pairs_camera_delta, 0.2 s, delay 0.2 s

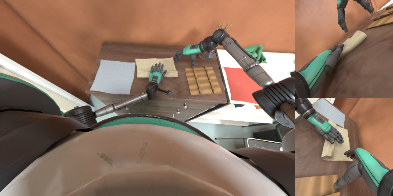R 238 -227 641, 2 39 92, -91 -38 18, 96, tips 15 -12 123, 21 106 124, 4 106 126, -13 107 122, -28 104 102. L 78 -134 710, 14 -3 99, -20 98 6, 30, tips 55 -104 75, 27 -144 96, 4 -154 102, -18 -145 97, -40 -123 85. Base. Head 9 66. Camera 721, 0 -38 -92

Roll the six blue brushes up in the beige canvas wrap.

R: position x=+0 y=+0 z=+0 thumb thumb_x=+0 thumb_y=+0 thumb_z=+0 index index_x=+0 index_y=+0 index_z=+0 middle middle_x=+0 middle_y=+0 middle_z=+0 ring ring_x=+0 ring_y=+0 ring_z=+0 little little_x=+0 little_y=+0 little_z=+1 | L: position x=+0 y=-1 z=-2 rotation rx=-0.2 ry=-0.3 rz=+0.1 grip=+1 thumb thumb_x=+1 thumb_y=+0 thumb_z=+1 index index_x=+0 index_y=+0 index_z=+0 middle middle_x=+0 middle_y=+0 middle_z=+0 ring ring_x=+0 ring_y=+0 ring_z=+1 little little_x=+0 little_y=+0 little_z=+0 | base forward=+0 left=+0 turn_left=+0.0 | head pan=-0.2 tilt=-0.1
